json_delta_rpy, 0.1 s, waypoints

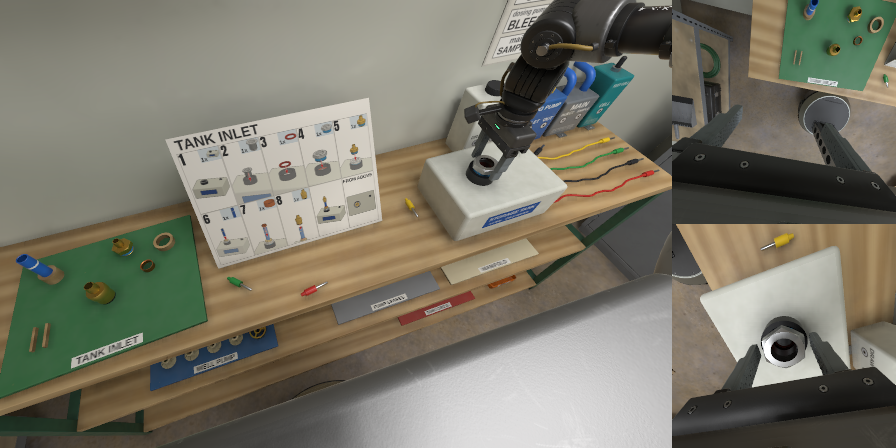R 506 -507 151, 0 0 -100, 100 -4 0, 68. L 355 534 380, 0 0 -100, 0 -100 0, 110. Base. Camera 119 -21 641, 55 -17 -82, -30 -95 0

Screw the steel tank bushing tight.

{"right": {"position": {"x": 0.8, "y": -0.1, "z": 0.6}, "rotation": {"roll": 0.0, "pitch": 0.0, "yaw": 28.4}}, "left": {"position": {"x": 0.6, "y": 0.0, "z": -0.7}}}
